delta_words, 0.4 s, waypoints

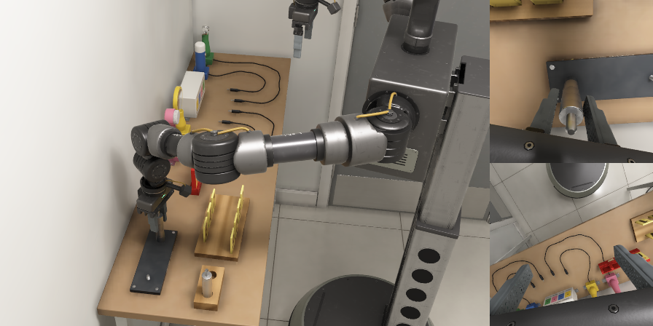R 181 824 1520, 0 100 0, -33 0 -95, 110. L -214 1157 1126, 0 100 0, -41 0 -91, 34. Base. Camera 1239, 1 64 77, 100 -2 0

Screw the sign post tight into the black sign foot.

R right 0 L up 1 away 1 ccw 28 close 34 B500500500
